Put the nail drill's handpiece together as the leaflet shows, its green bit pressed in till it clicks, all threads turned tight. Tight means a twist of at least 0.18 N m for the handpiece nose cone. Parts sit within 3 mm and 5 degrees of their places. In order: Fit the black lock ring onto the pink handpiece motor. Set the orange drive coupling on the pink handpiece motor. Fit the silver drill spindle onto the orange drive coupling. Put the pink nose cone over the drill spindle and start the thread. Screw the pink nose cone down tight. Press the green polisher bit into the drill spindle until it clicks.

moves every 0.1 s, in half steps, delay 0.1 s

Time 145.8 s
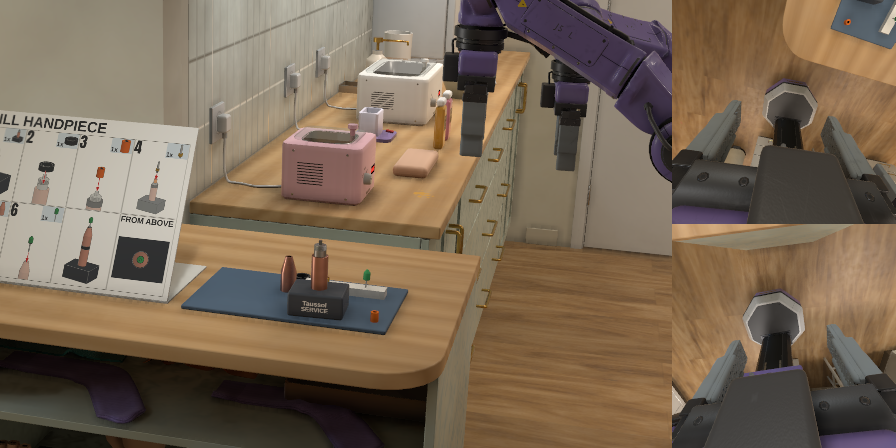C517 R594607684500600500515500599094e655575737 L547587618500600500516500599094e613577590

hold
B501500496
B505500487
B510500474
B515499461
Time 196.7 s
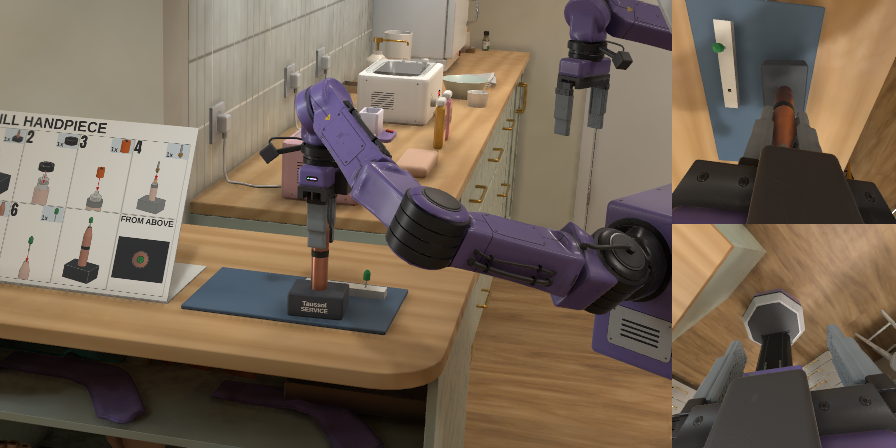C517 R613608747500600500573500569094e693576751 L497641668500600500457500410025e532610596

L500500500500636500500
L500500500500636500500e493522504
L500500500500636500500
L500500498500636500500
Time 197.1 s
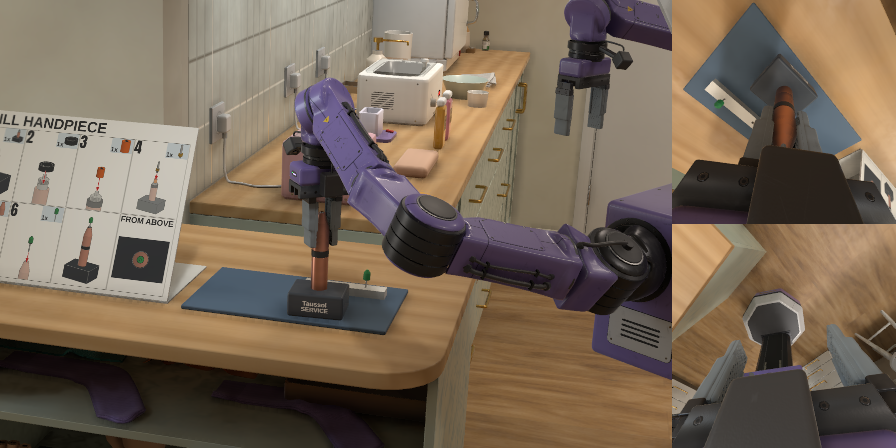C517 R613607746500600500573500569094e693576751 L497641668500600500405500469025e530613596

L500500498500628500500
L500500498500590500500
hold
hold
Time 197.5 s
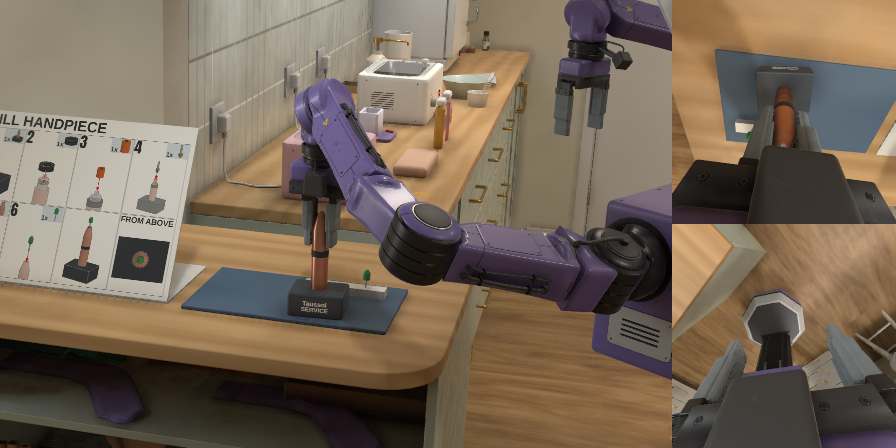C517 R613608747500600500573500569094e693575751 L497641668500600500406500535025e529616597

hold
hold
L500500500500456500510
L500500500500410500509
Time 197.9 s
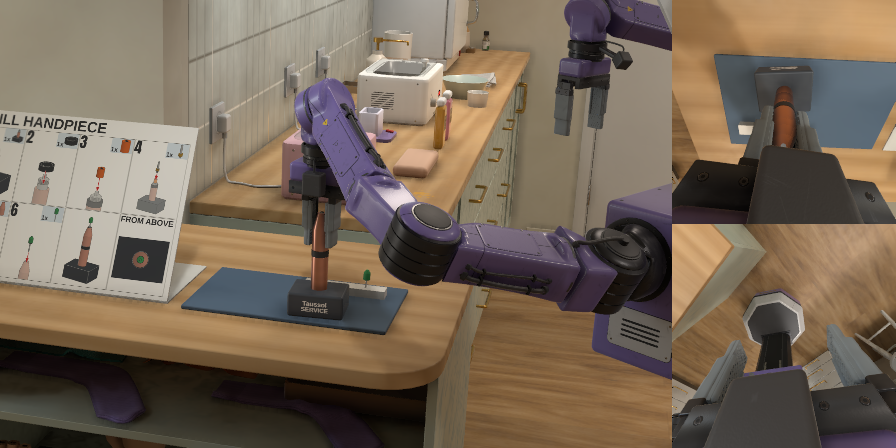C517 R613607747500600500573500569094e693575751 L497641668500600500406500533027e529616597

L500500500500376500500e505486495
L500500500500366500500
L500500500500364500500
L500498500500364502500
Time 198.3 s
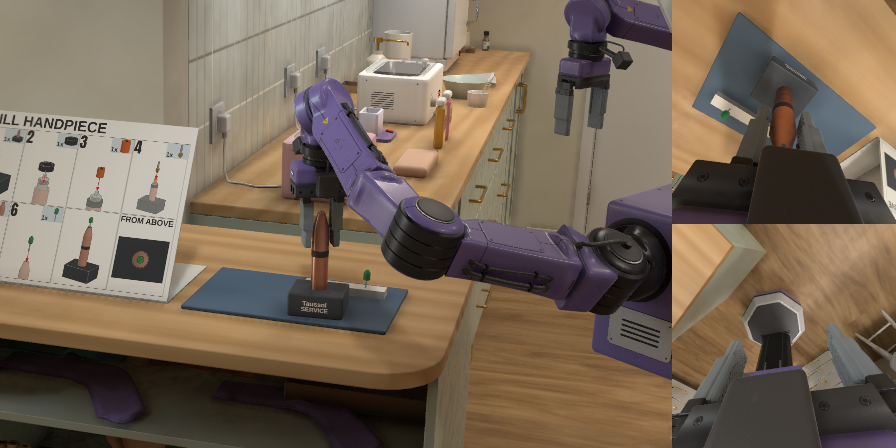C517 R613607746500600500573500569094e693576751 L497641668500600500409500458034e530613596

L500498500500364502500e505486497
L502498500500366500500
L502500500500366500500
L500500500500364500500
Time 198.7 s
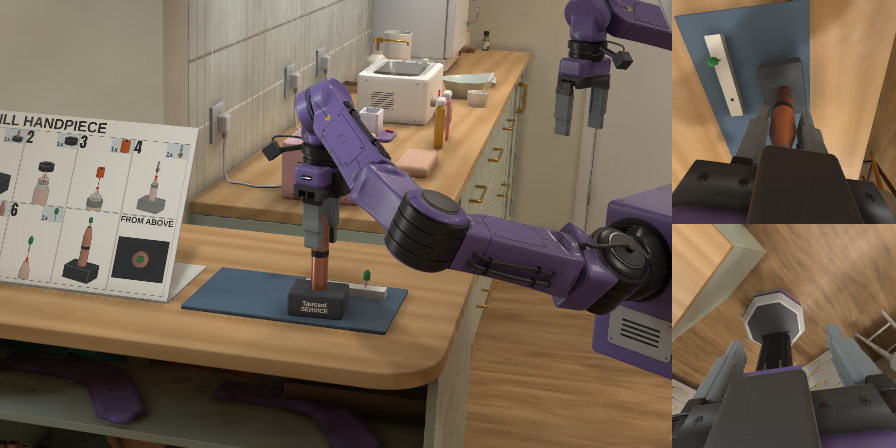C517 R613607746500600500573500569094e693575751 L497641668500600500458500409034e531611596

L500500500500364500500
L500500500500364500500
L500500500500364500500e507484498
L500500500500364500500
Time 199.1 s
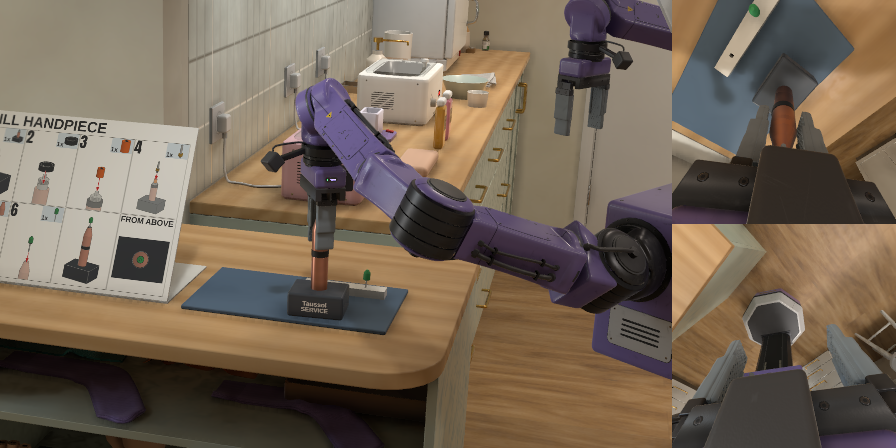C517 R613607746500600500573500569094e693575751 L497641668500600500537500407034e533607595

L500500500500366500500
L500498500500366500500
L500498500500364500500
L500498500500364500500e512474501
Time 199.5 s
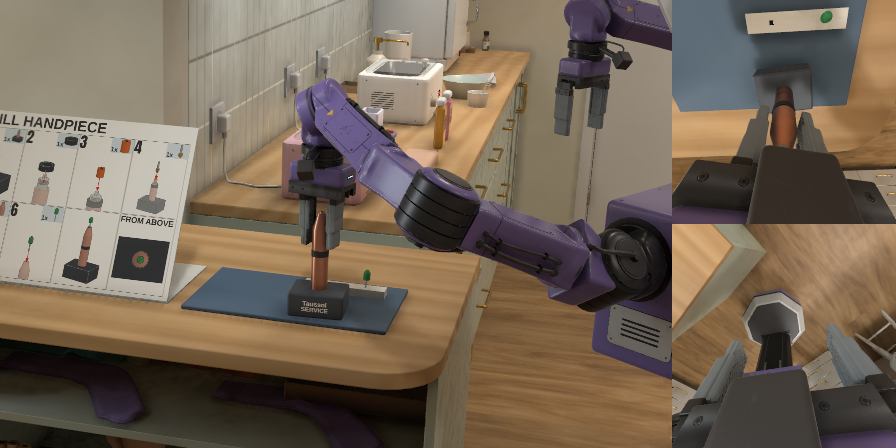C517 R613607746500600500573500569094e693575751 L496641668500600500593500463034e534603595

L500500500500364500500
L500500498500366500500
L500500500500364500500e518466503
L502498500500364500500
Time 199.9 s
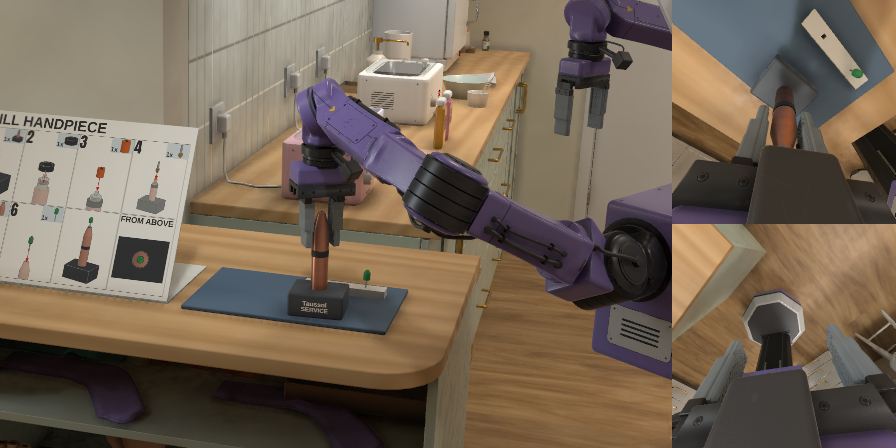C517 R613607746500600500573500569094e693575751 L496641668500600500586500551034e537596596

L502498500500364500500e521464507
L500498500500366500500
L500500500500366500500e524460512
L500500500500364500500
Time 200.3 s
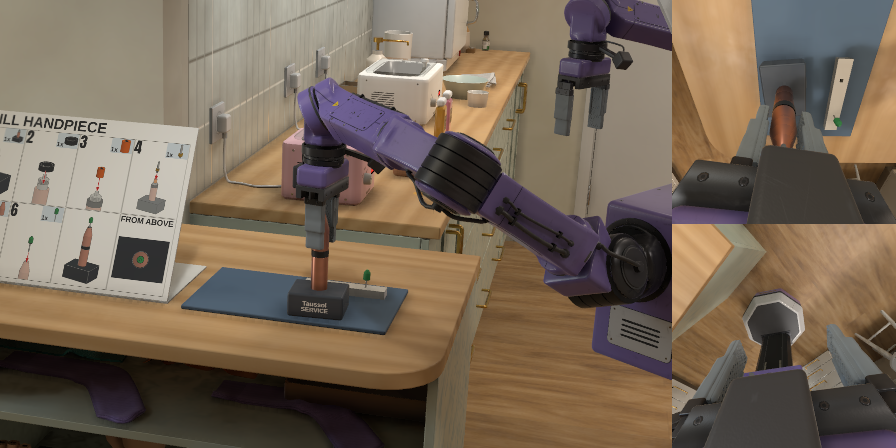C517 R613607746500600500573500569094e693576751 L497641668500600500522500597034e541589597

L500500500500364500500e530454518
L500500500500364500500
L500498500500366500500e535454525
L500498500500366500500
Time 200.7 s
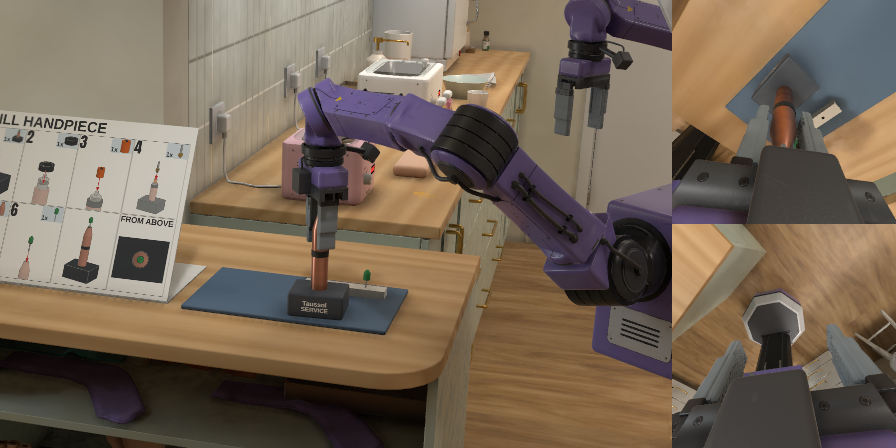C517 R613607746500600500573500569094e693575751 L497641668500600500453500588034e545583600

L500498500500366500500e539456535
L500500500500372502500
L500498500500410502500
L500498498500452502500
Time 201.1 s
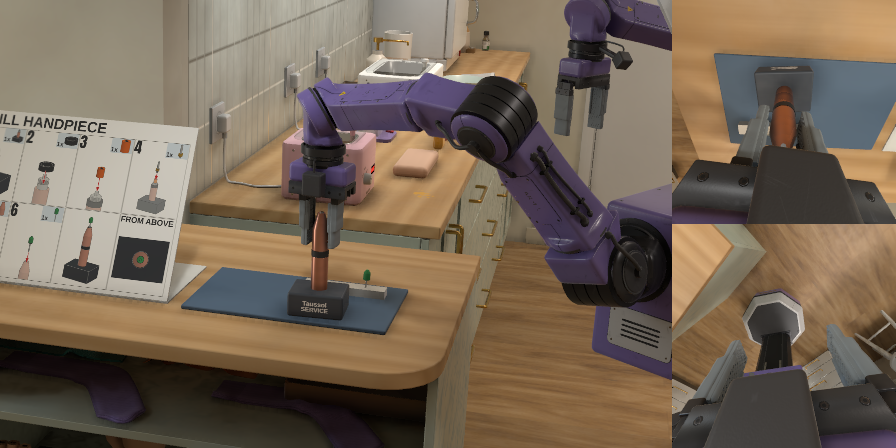C517 R613607746500600500573500569094e693576751 L497641668500600500404500529034e552575606

L500500498
hold
hold
L500500500500544500481e481518479
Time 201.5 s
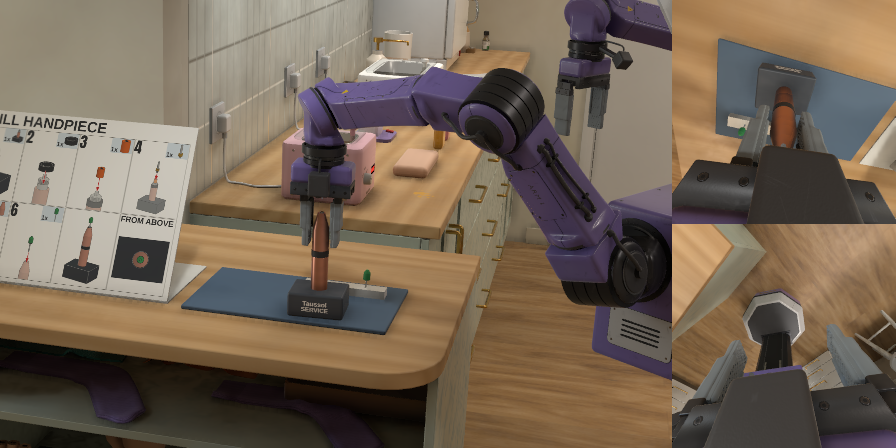C517 R613607746500600500573500569094e693576751 L497641668500600500401500517034e555573609

L500500500500586498500
L500500500500618498500e459544459
L500500500500628500500
L502500500500628500500e461550465
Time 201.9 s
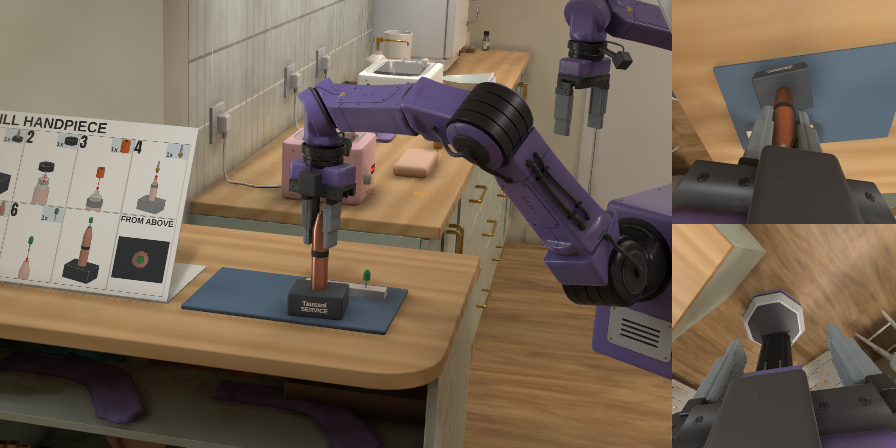C517 R613607746500600500573500569094e693575751 L496641668500600500421500561026e551577605

L502500500500628500500
L502500500500628498500
L502500500500628498500e466548479
L502500500500628498500
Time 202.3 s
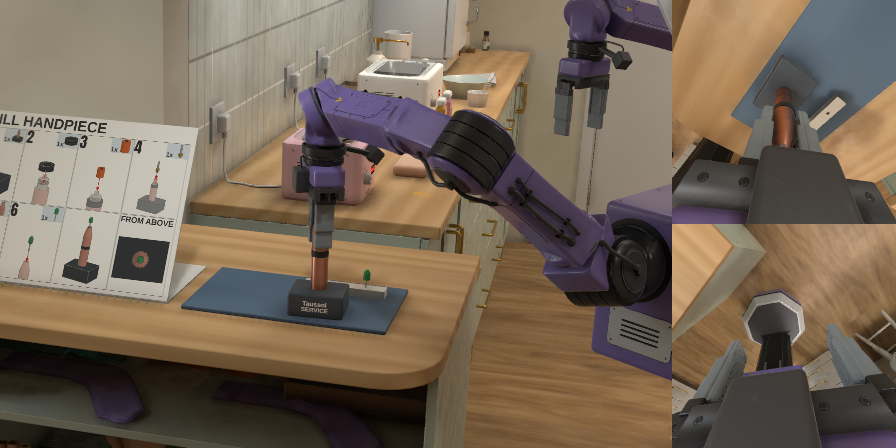C517 R612607746500600500573500569094e693576751 L496641668499600500486500599026e545585599

L502500499500628498500
L502500499500628500500e476542488
L502500499500628500500
L500500498500628500500
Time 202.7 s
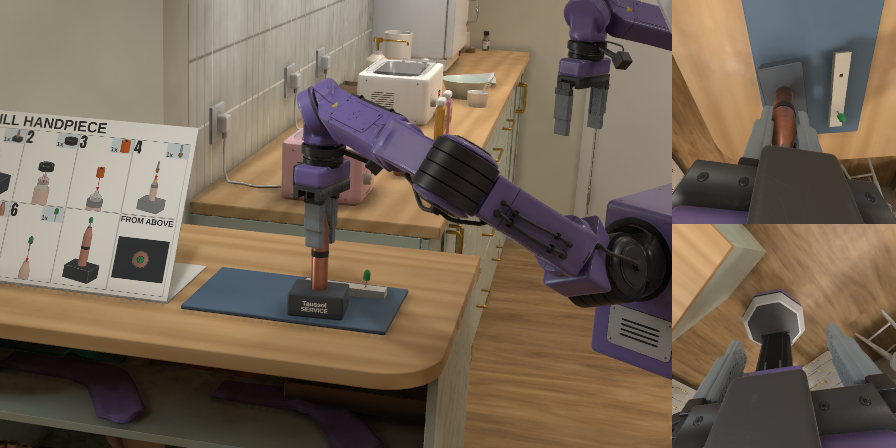C517 R612608747500600500573500569094e693575751 L496641668500600500559500581026e540592596

L500500498500628500500e481538495
L500500498500628500500
L500500498500628500500
L500500498500628500500
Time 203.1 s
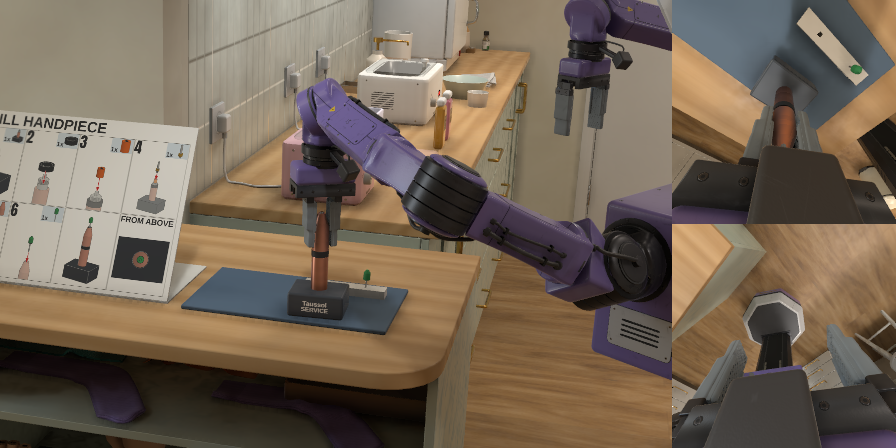C517 R613608747500600500573500569094e693576751 L497641668500600500600500508026e536600595

L500500498500628500500e486530498
L500500498500628500500
L500500498500628500500
L499500498500628500500
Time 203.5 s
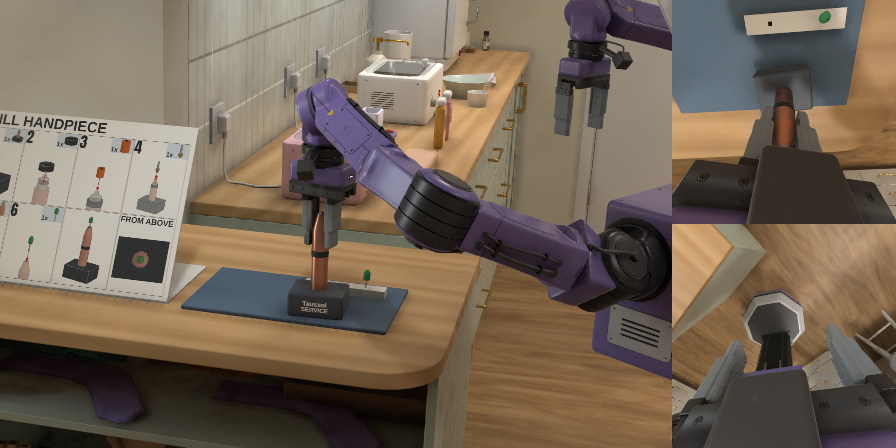C517 R613607747500600500573500569094e693575751 L497641668500600500577500436026e534604595

L499500498500628500500
L499500498500628500500
L499500498500628500500e491522502
L499500498500628500500
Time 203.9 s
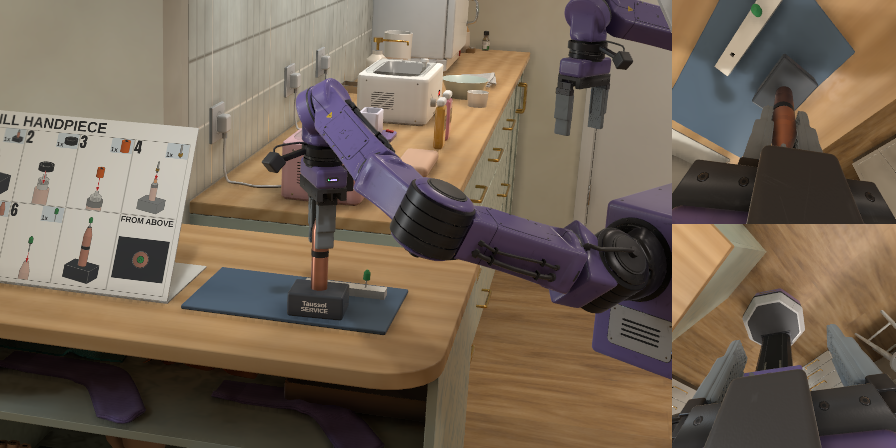C517 R613607747500600500573500569094e693575751 L497641668500600500521500402026e533607595

L498500500500624500500
L498500500500602500500
L498500500500578500500
L498500500500560500500
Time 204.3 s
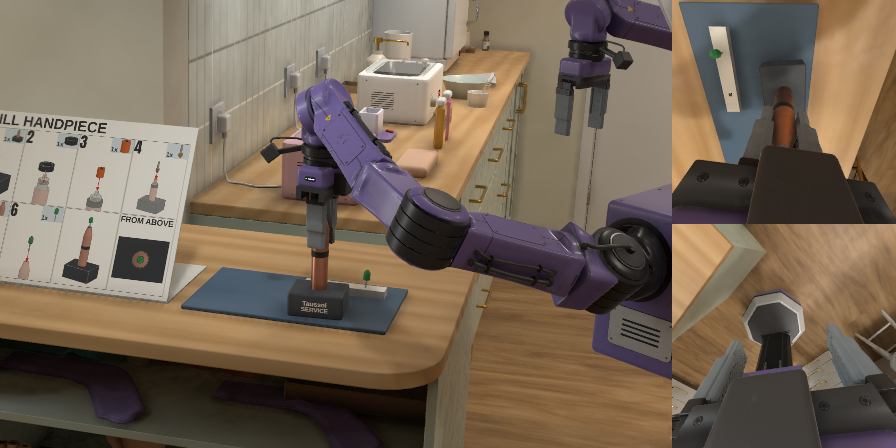C517 R613607746500600500573500569094e693575751 L497641668500600500454500411026e531610596

L498500500500552500500
L498500500500550500500e495512503
L498500500500550500500
L500500500500550500500
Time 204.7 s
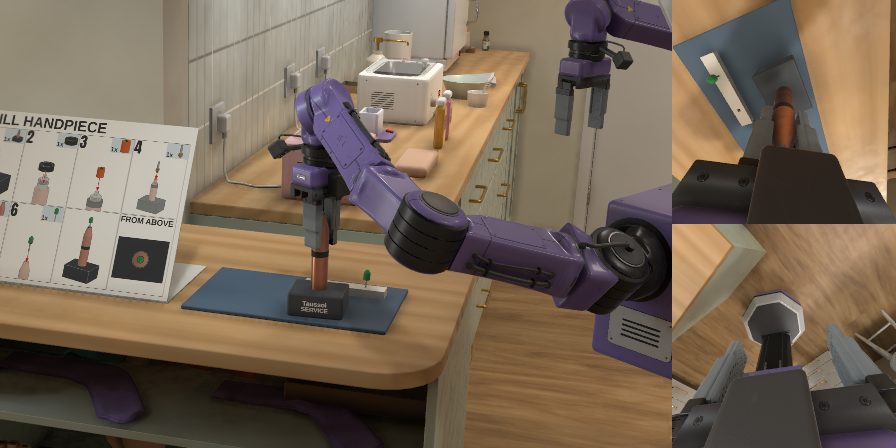C517 R613607746500600500573500569094e693575751 L497641668500600500428500431026e531611596

L500500500500548500500
L500500500500548500500
L500500500500550500500
L500500500500550500500
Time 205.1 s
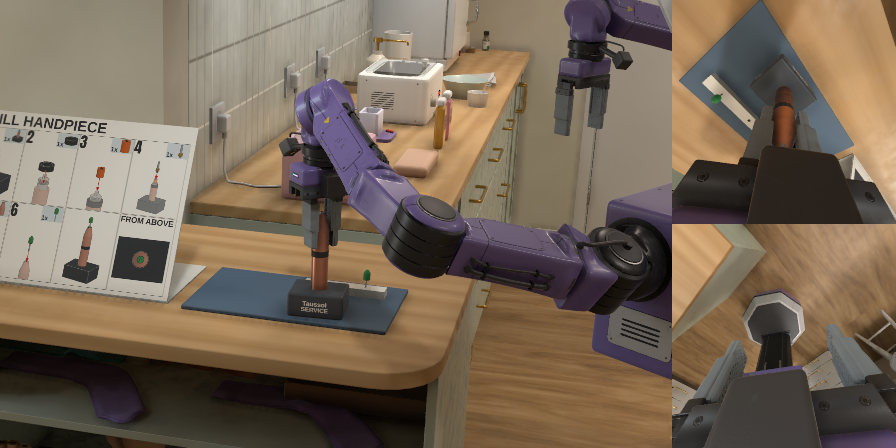C517 R613607746500600500573500569094e693575751 L497641668500600500409500458026e530613596

L500500500500550500500
L500500500500550500500
L500500500500548500500
L500500500500494500500
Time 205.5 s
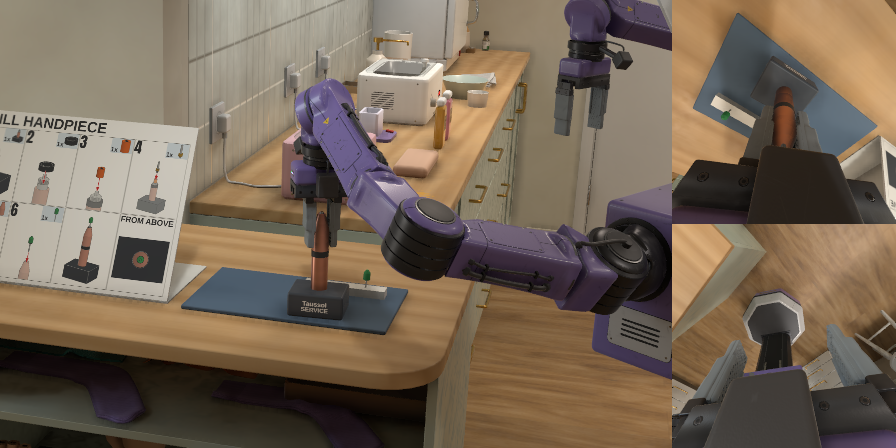C517 R613607746500600500573500569094e693575751 L497641668500600500401500483025e530614596

hold
hold
hold
hold
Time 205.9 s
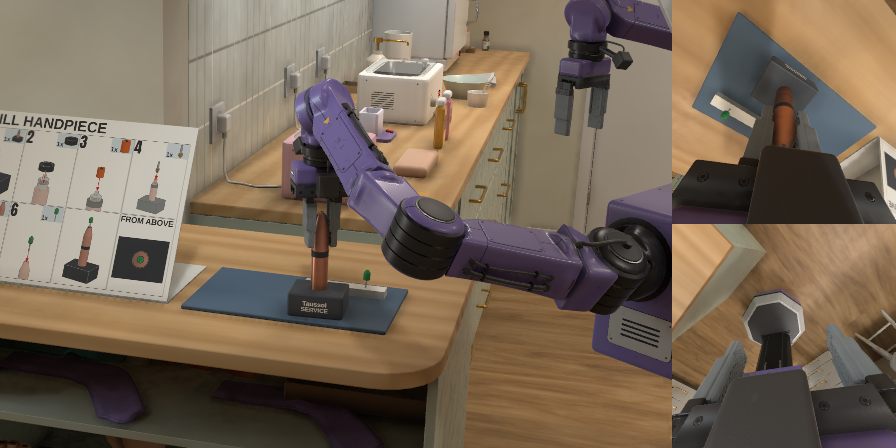C517 R613607746500600500573500569094e693575751 L497641668500600500403500478025e530614596

L500500500500506500500
L500500500500516500500
L500500500500526500500
L500500500500528500500
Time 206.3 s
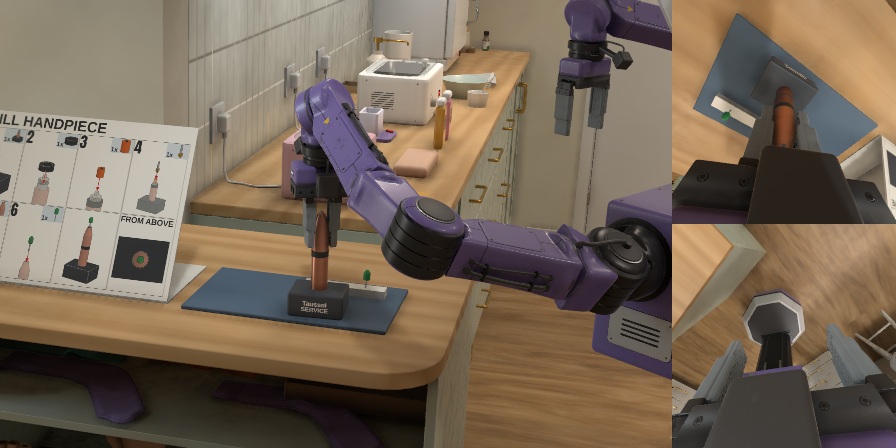C517 R613607746500600500573500569094e693575751 L497641668500600500402500482025e530614596

L500500500500522500500
hold
hold
hold
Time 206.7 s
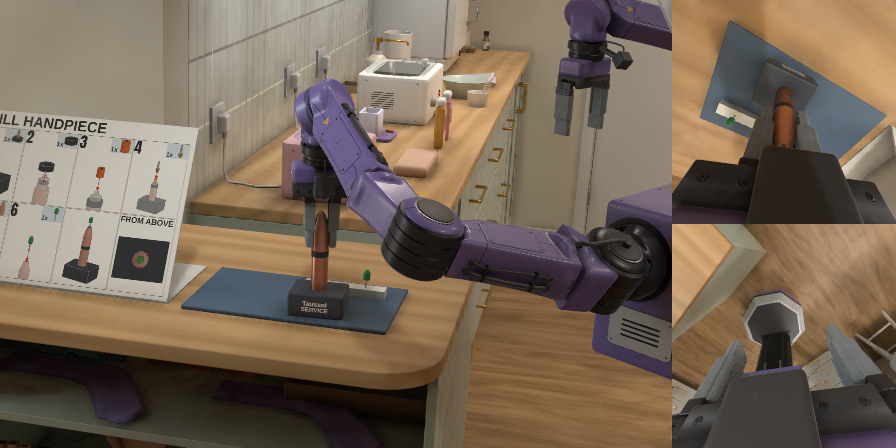C517 R613607746500600500573500569094e693575751 L497641668500600500400500492025e530614596

L500500500500502500512
hold
hold
hold
L500494500
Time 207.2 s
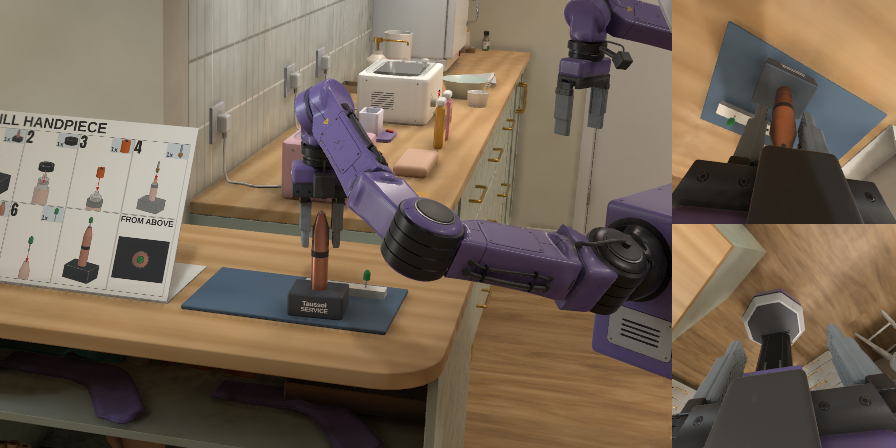C517 R613607746500600500573500569094e693575751 L497641668500600500400500493037e530614596

L500472500
L502446500
L507416506500490500500
L514404518500482500490
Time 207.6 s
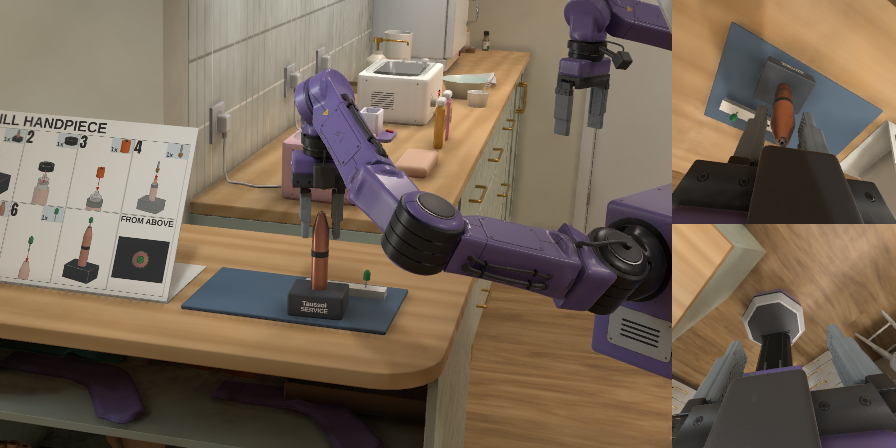C517 R613607746500600500573500569094e693575751 L497635668500600500400500493037e530612597

L534424546500474500500
L555462574500470500500
L569500594500470500500
L570528596500470500500
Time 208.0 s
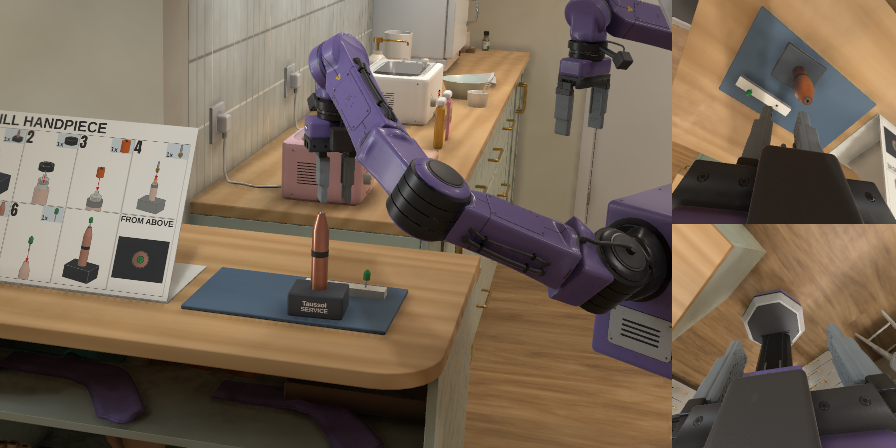C517 R613607746500600500573500569094e693575751 L505624679500600500403500475027e532601606

L558562579500470500500
L545590559500470500500
L528606536500472500500e482540506
L515604520502476500500
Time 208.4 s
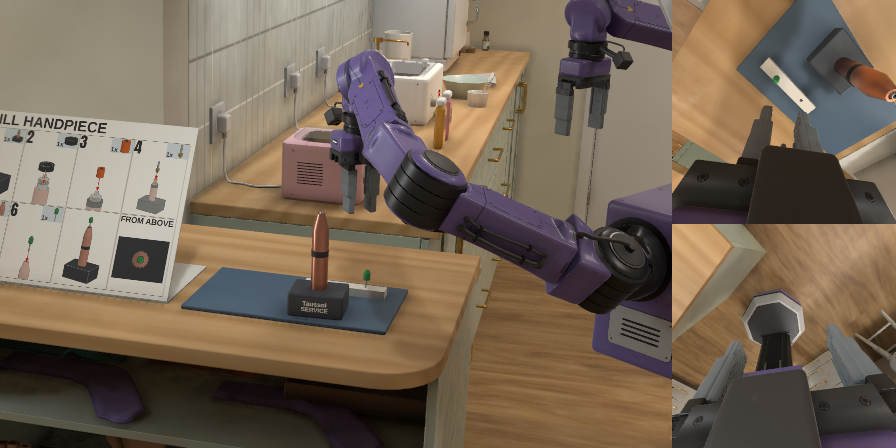C517 R613607747500600500573500569094e693575751 L513635690500600499408499461027e531601611

L506588510502482499500
L503566505502488500500
L502542500
L500524500
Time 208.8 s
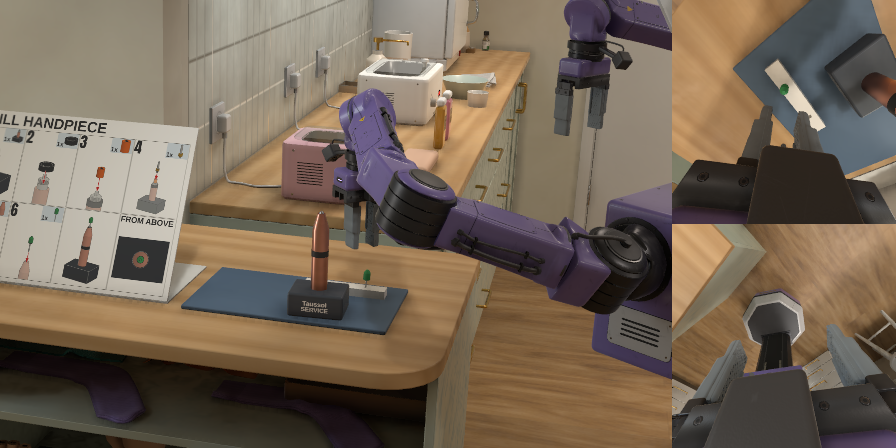C517 R613607746500600500573500569094e693575751 L514649692500600500413500451027e529607611

L500512500
hold
hold
hold
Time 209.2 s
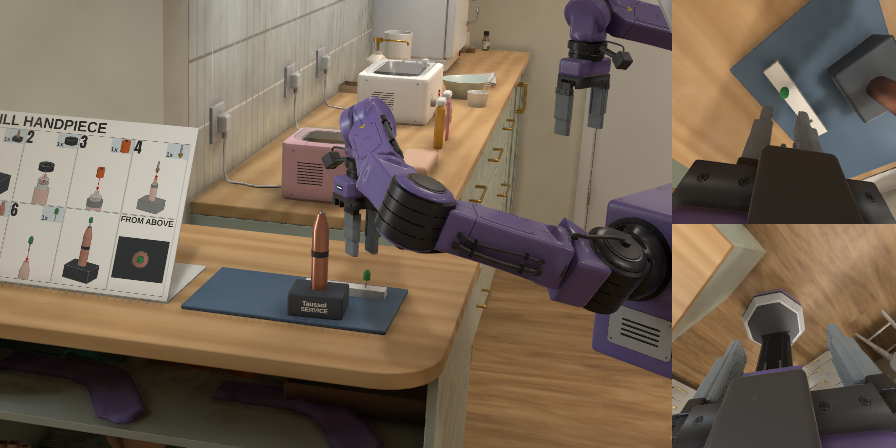C517 R613607746500600500573500569094e693575751 L514652692500600500413500451027e528609610

L507514489
L511530482
L514546479
L511548482
L507540489
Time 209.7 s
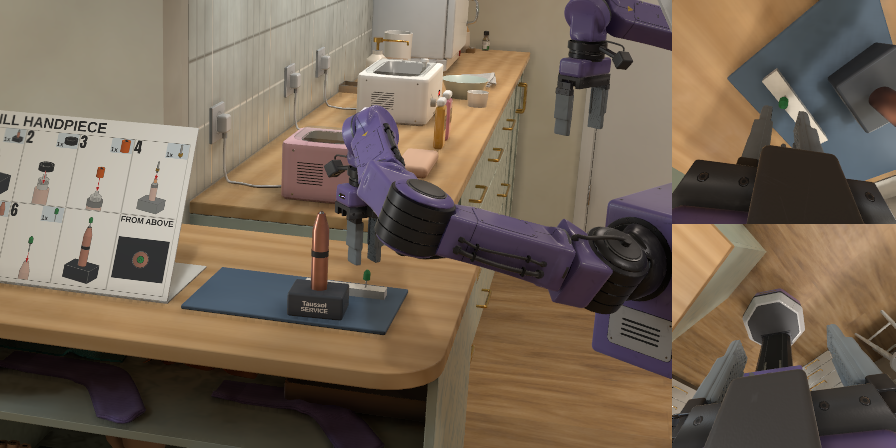C517 R613607746500600500573500569094e693575751 L515656690500600500413500451027e528611607

L503530495
L500518498
L500510500
L500504500
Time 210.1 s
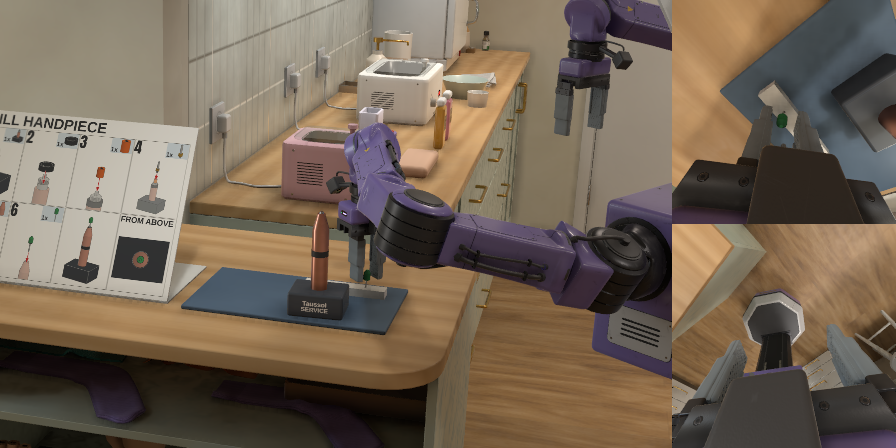C517 R613607746500600500573500569094e693575751 L516662688500600500413500451027e528613605

hold
hold
L500500500500500498472
hold
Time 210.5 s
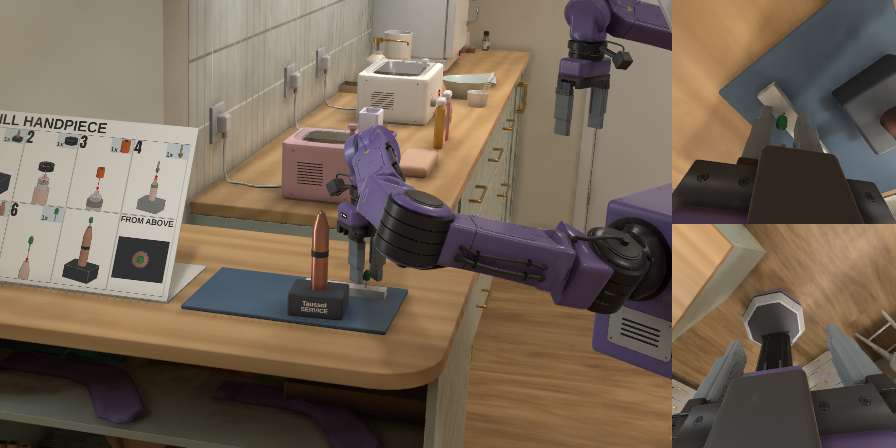C517 R613607746500600500573500569094e693575751 L516662688500600500413500451027e528613605

hold
hold
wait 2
L500474500500498500500
L500446500500494500500
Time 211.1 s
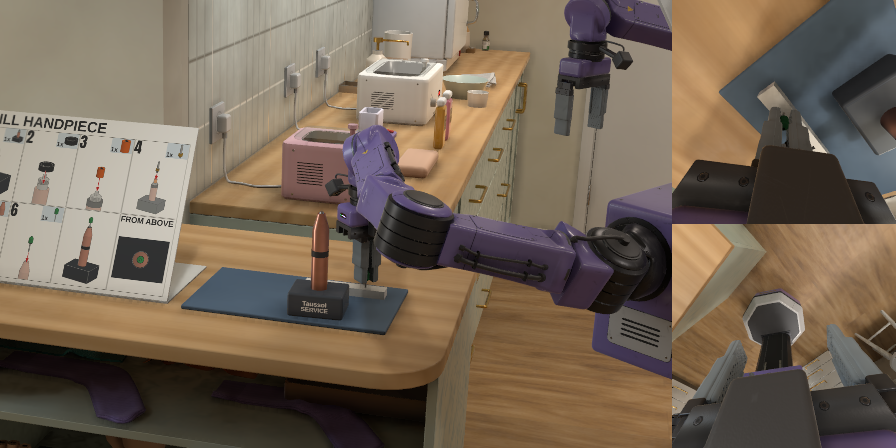C517 R613607746500600500573500569094e693575751 L516662688501600500413501451010e528613605

L500416500500480500500
L500400498500466500500e512458509
L499392498500458500500e515450512
L495390495498454501500e517448513
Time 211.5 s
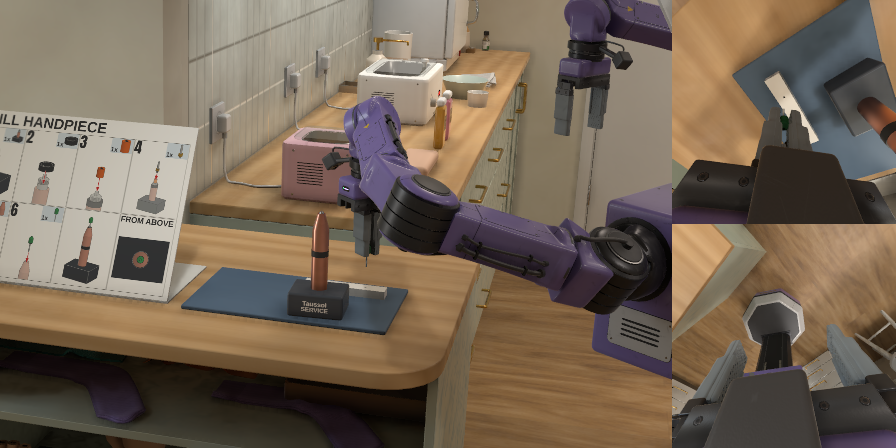C517 R613607746500600500573500569094e693575751 L516648688500600501420501440010e529608606

L490392491498454501500
L487392486500454500500
L482396481500454500500
L474400471500454500500
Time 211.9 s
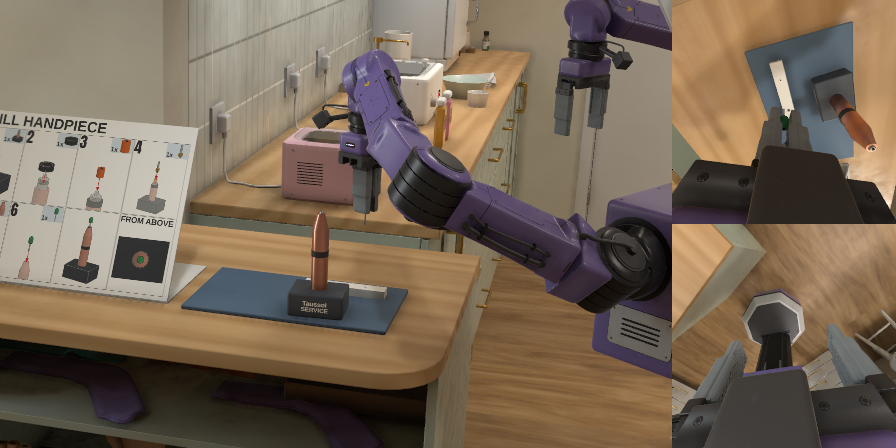C517 R613607746500600500573500569094e693575751 L514629687500600500440500420010e533599608

L460418457500454500500
L447438443500454500500
L436464434500454500500
L433486431498456500500
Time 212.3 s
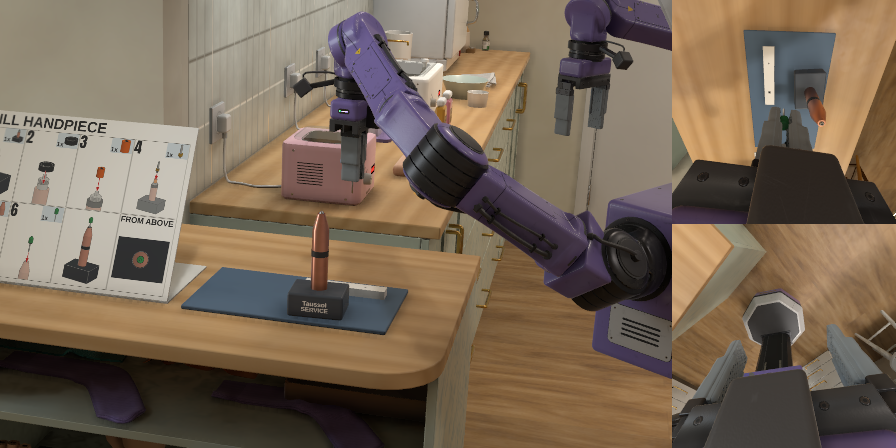C517 R613607746500600500573500569094e693575751 L507616679500600501464501407010e537591607

L441502439498466501500
L454512453498476501500
L474514473
L487512486500494500500
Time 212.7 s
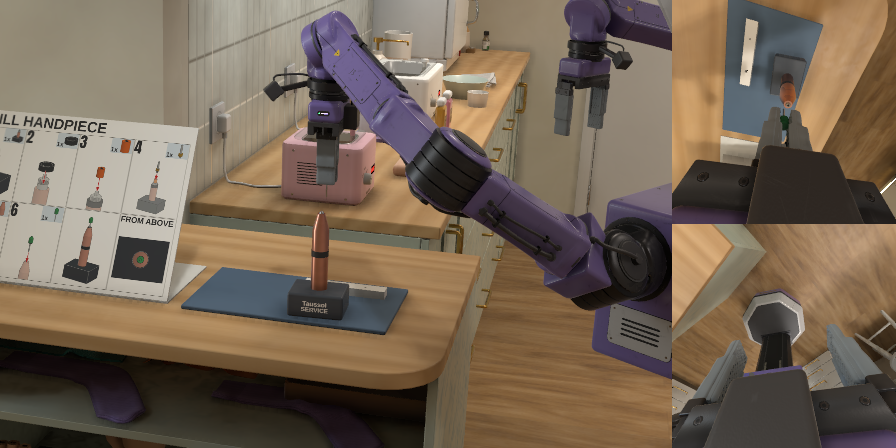C517 R613607746500600500573500569094e693575751 L498616669500600500483500401010e538592603

hold
L500504500
hold
hold
hold
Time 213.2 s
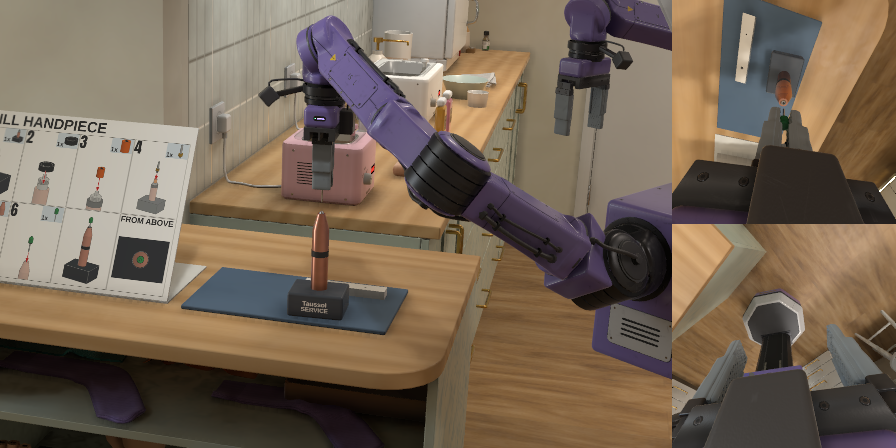C517 R613607746500600500573500569094e693575751 L497617668500600500485500401010e537593602

L500502500
L500506500e494510499
L500510500
L500512500
L502512500
